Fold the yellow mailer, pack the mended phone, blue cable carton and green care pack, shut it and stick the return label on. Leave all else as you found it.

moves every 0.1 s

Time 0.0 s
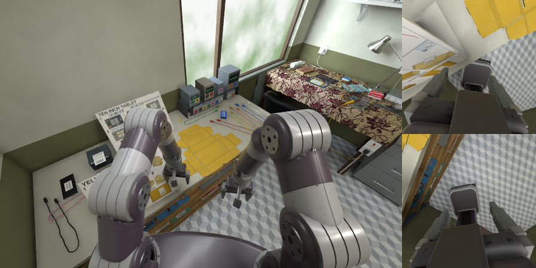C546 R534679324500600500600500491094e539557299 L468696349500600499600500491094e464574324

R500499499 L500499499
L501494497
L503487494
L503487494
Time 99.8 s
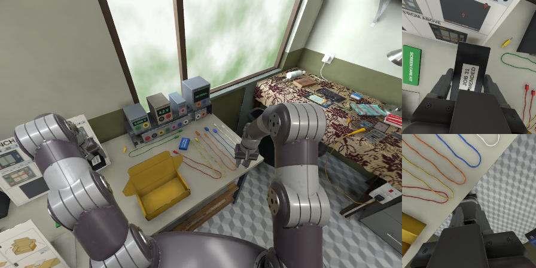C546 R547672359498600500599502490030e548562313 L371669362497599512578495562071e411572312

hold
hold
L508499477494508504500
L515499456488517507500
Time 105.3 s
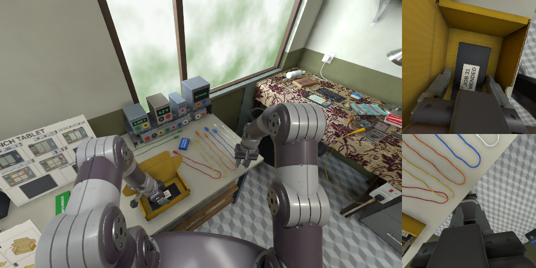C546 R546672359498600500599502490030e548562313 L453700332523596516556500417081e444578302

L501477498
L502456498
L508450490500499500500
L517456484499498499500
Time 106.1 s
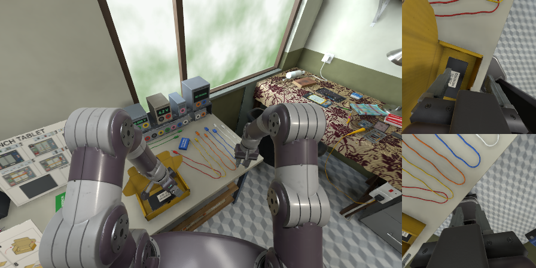C546 R546672359498600500599502490030e548562313 L468677332524596513567493426081e455555302

L546496528491482501500
L542497529492482503500
L538498533494482505500
L533499539496482507500
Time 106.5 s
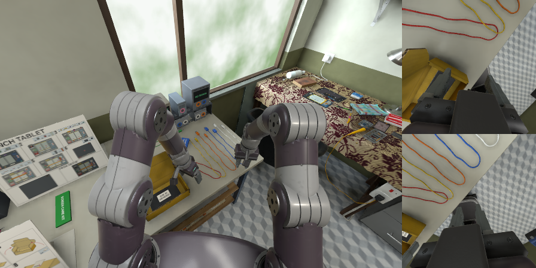C546 R546672359498600500599502490030e547562313 L488676346517598505586488451081e468556312

L527500546499482508500
L521502550501482508500
L512504554503484507500
L503506556505487505500
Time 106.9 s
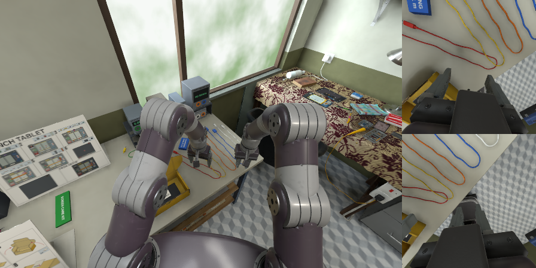C546 R546672359498600500599502490030e547562313 L497677364505600507596497471081e477566320

L493509555506490504500
L485511554507492503500
L478514551508495501500
L473515548508497499500
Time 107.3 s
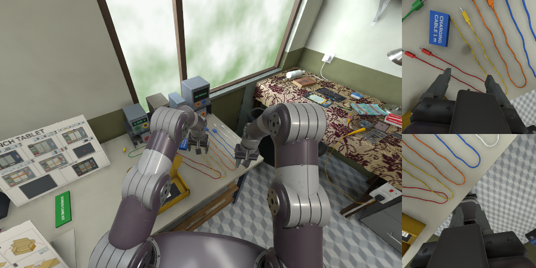C546 R546672359498600500599502490030e547562312 L492682390498599515599504485081e476580330

L468517545507499498500
L465518542506501498500
L463520539505503498500
L462521536505504497500
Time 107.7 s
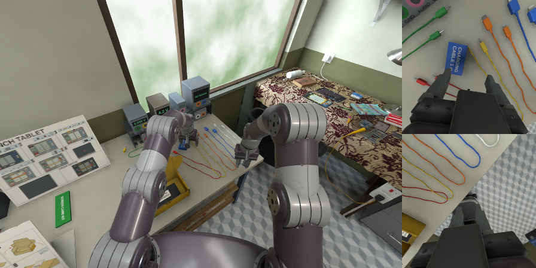C546 R546672359498600500599502490030e547562312 L478690408501597522599502485081e467594338

L472515525
L487506510503501499500
hold
hold
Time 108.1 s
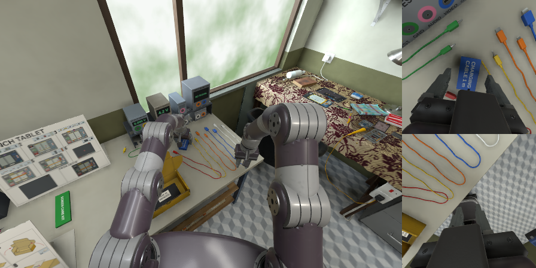C546 R546672358498600500599502490030e548562312 L471694414504597526598500482081e462601341

L499508500500500500482
L499517500
L499515500
L500507500
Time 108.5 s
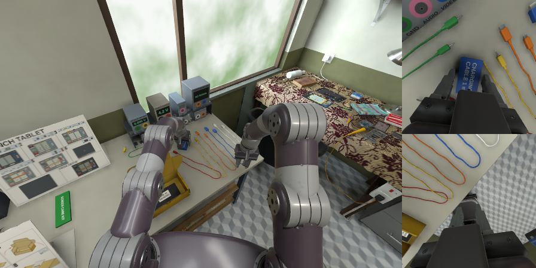C546 R546672359498600500599502490030e548562312 L471700414504597525598500482063e462606341

L500501499
hold
hold
hold
L500499499500500500497
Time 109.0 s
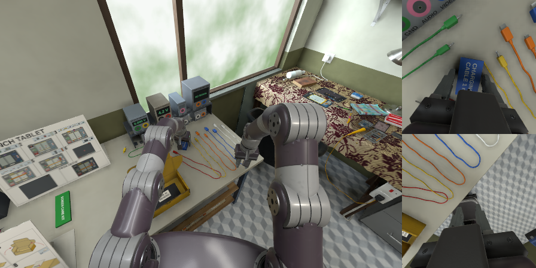C546 R546672359498600500599502490030e547562312 L471700415504597525598500482063e462606341

hold
hold
L500499498500500500497
hold
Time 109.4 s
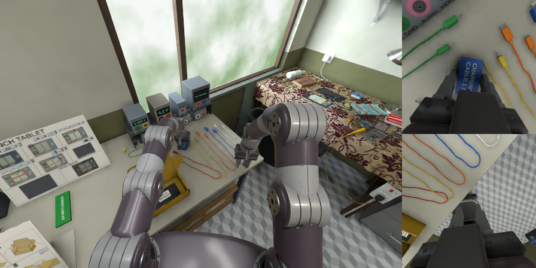C546 R546672359498600500599502490030e547562312 L471700415504597525598500482057e462606341

L500499499500500500497
hold
L500499499501500500497
hold
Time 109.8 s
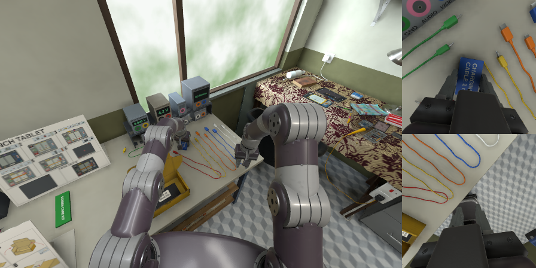C546 R546672359498600500599502490030e547562312 L471700415504597526598500483051e462606341

L500498499500500500497
L500498499
L500499499500500500497
hold
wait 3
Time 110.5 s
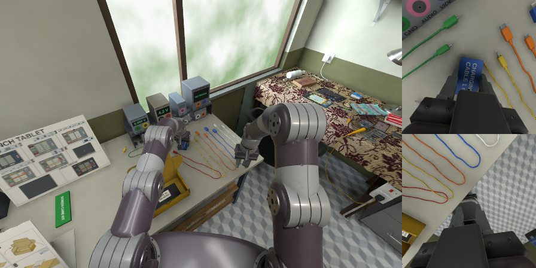C546 R546672359498600500599502490030e547562312 L471700415504597526598500483049e462606341

L503477494499504500500
L508456489498508501500
L516450480497513503500
L523458470496517503500
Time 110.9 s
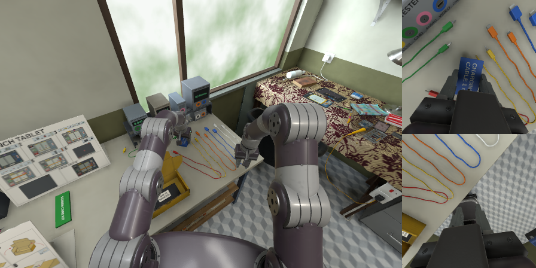C546 R546672358498600500599502490030e548562312 L474687410505597523596502472049e464593338

L527464463497517502500
L527469459498516500500
L525475454499515499500
L524479451500513497500
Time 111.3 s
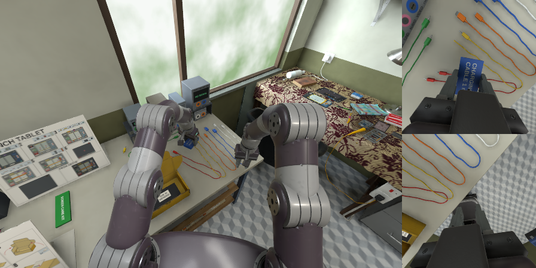C546 R546672359498600500599502490030e547562312 L485674394509598519587502450049e468574329

L521484448500511496500
L517487446500510496500
L511491444500509495500
L504494444499508495500
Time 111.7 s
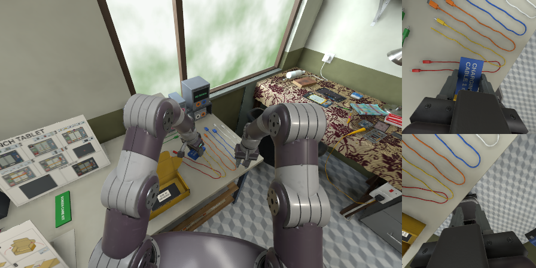C546 R546672359498600500599502490030e547562313 L492668372518597519578498438049e469560317

L495497444498508496500
L486500446498508497500
L476504449498508498500e485487486
L469507453498508499500e482491491
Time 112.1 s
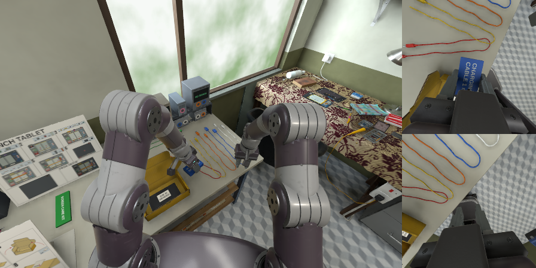C546 R546672359497600500599503490030e547562313 L487668350524596515571494429049e464552307

L463510458499508500500e479495493
L458513462500508501500
L455515466501508503500
L455516469502507504500
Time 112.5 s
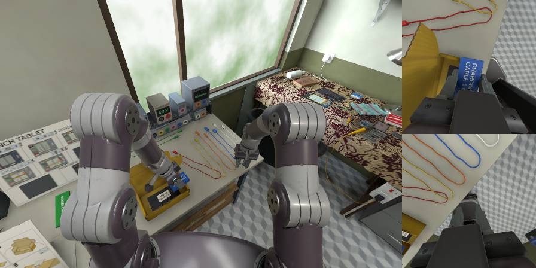C546 R546672359498600500599502490030e547562313 L472672336525596513563494423049e455552303

L456519479503506504500
L460521490503505504500
L474514497
L490505498
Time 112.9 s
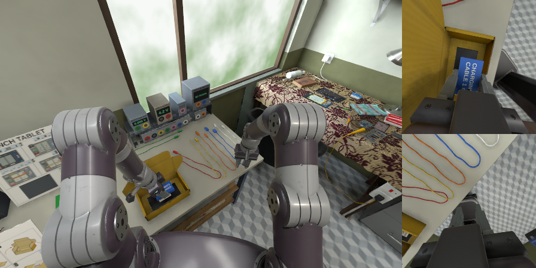C546 R546672359498600500599502490030e548562313 L456680330523596515556499417049e446558302

hold
hold
L496511502501500501500
L492523505
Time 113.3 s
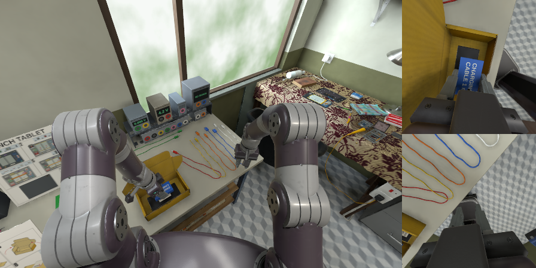C546 R546672359498600500599502490030e547562313 L454681329522597515556500417049e445559302

L493530504
Re499500500 L497530502e498530505
Re499500500 L499524500e500525500
Re499500500 L500516499e501518498
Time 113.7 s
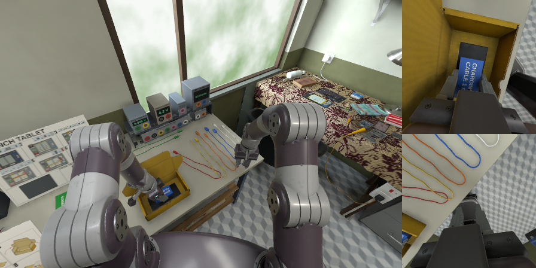C546 R546672359498600500599502490030e548562313 L452695331521597515556500417049e444571305

L500508498
L500502499
hold
hold
L500500499500500500523
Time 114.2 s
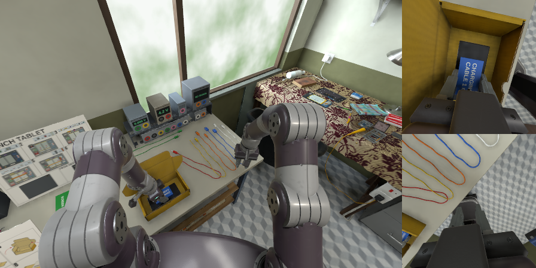C546 R546672359498600500599502490030e548562313 L452697331521597515556500417049e444574305

hold
hold
hold
hold
hold
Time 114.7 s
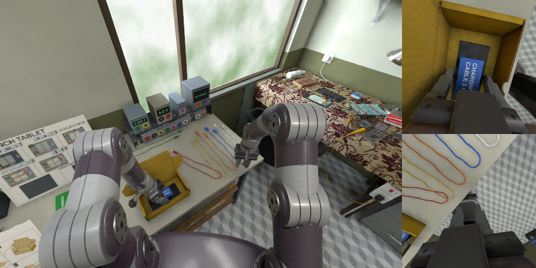C546 R546672359498600500599502490030e548562313 L452697331521597515556500417072e444574305

L501487499
L501466499
L503455492
L507459478500498500500
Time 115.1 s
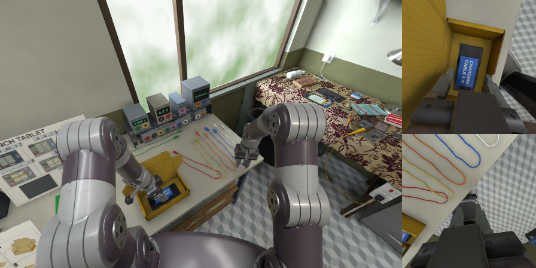C546 R546672359498600500599502490030e548562313 L453683329521597516557501418072e445563300

L499471468500493499500
L481483462501486497500
L466491462501481496500
L458496465499478496500
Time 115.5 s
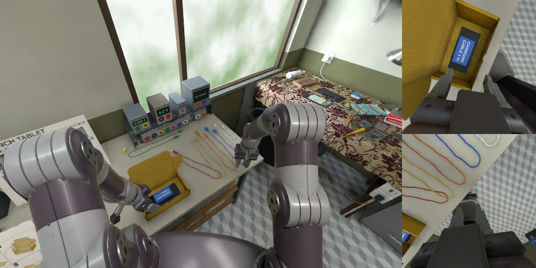C546 R546672359498600500599502490030e548562313 L444676314521595522573499432072e443555284

Re499500500 L454499470497475497500e471496491
Re499500500 L451501477494474497500e464496500
Re499500500 L448503484492474498500e460499506
L445505492490474499500
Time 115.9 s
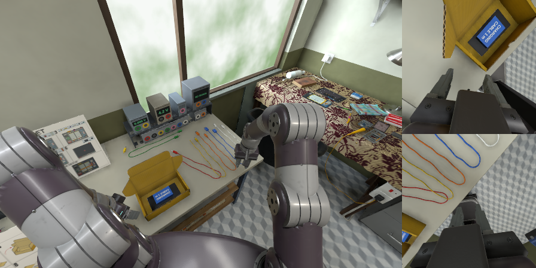C546 R546672359498600500599502490030e548562313 L423677306518596522593491464072e429554282

L444507498489474500500
L445508504489476501500
L446507509489478503500
L446507511489479504500
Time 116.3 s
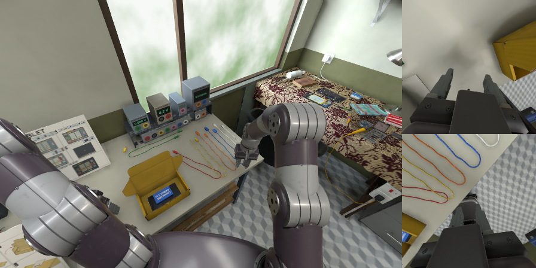C546 R547672359498600500599502490030e548562313 L400680309511599510599489499072e413556290

L446507512490480505500
L446507512492482506500
L447507511493484506500
L447508510494485506500
